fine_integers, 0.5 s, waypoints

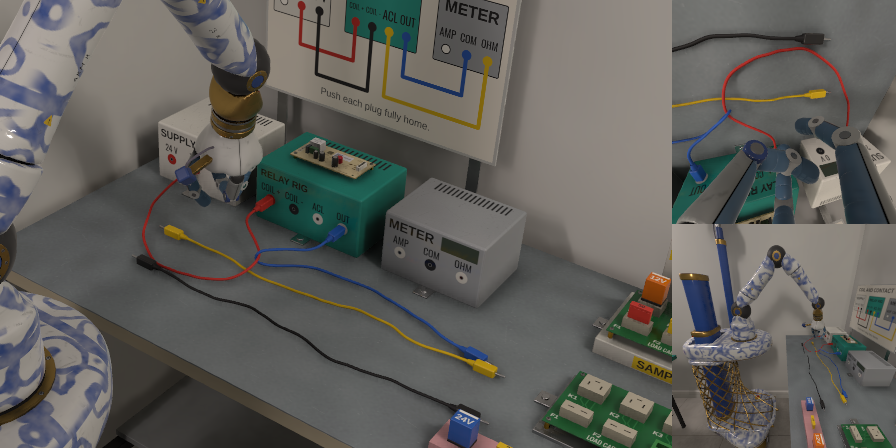R 547 65 89, 16 25 -96, 50 82 30, 32, tips 0 27 108, 20 11 146, -20 11 147. Base. Camera -469 -754 863, 72 45 -53, 55 -83 6
54681,6499,8933,8151,29101,4378,3244,0,2691,10756,2016,1122,14643,-1982,1100,14659,0,0,0

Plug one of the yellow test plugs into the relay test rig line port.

53130,12436,5049,649,31216,2735,3238,0,2692,10753,2076,1078,14614,-2015,1106,14624,7,2,0
